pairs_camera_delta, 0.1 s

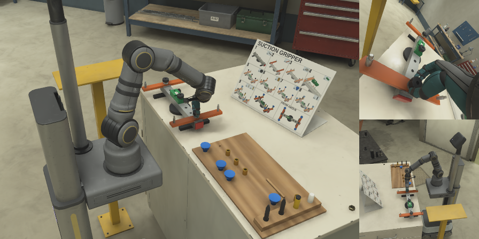R 72 -30 1618, -1 82 57, -15 -57 81, 24, tips 13 20 104, 20 57 105, 6 57 105. Base. Camera 1885, 1 -82 -57

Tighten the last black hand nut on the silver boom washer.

position x=+0 y=+0 z=-1 rotation rx=-0.2 ry=+23.8 rz=+16.6 grip=-15 thumb thumb_x=+1 thumb_y=+16 thumb_z=-4 index index_x=-1 index_y=-7 index_z=-1 middle middle_x=+0 middle_y=-7 middle_z=-2 | base forward=+0 left=+0 turn_left=+0.0
